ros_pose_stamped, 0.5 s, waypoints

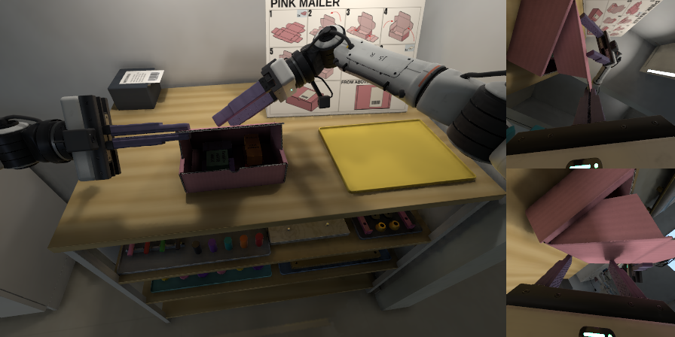R 591 -15 94, -11 84 -53, -69 32 65, 90. L 472 63 169, -1 -100 0, 60 -1 80, 3. Head -8 48. Camera 148 -11 423, 66 -9 -74, -14 -99 0
right_pose: {position: {x: 0.5907, y: -0.0151, z: 0.0943}, orientation: {x: -0.354, y: 0.799, z: 0.466, w: 0.138}}
right_gripper: {position: 0.0905}
left_pose: {position: {x: 0.4720, y: 0.0627, z: 0.1685}, orientation: {x: 0.671, y: 0.221, z: -0.230, w: 0.669}}
left_gripper: {position: 0.0027}
head: {pan: -0.139, tilt: 0.840}

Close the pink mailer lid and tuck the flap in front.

right_pose: {position: {x: 0.5899, y: -0.0151, z: 0.0924}, orientation: {x: -0.356, y: 0.800, z: 0.464, w: 0.138}}
right_gripper: {position: 0.0904}
left_pose: {position: {x: 0.4700, y: 0.0629, z: 0.1635}, orientation: {x: 0.685, y: 0.176, z: -0.186, w: 0.682}}
left_gripper: {position: 0.0000}
head: {pan: -0.139, tilt: 0.839}
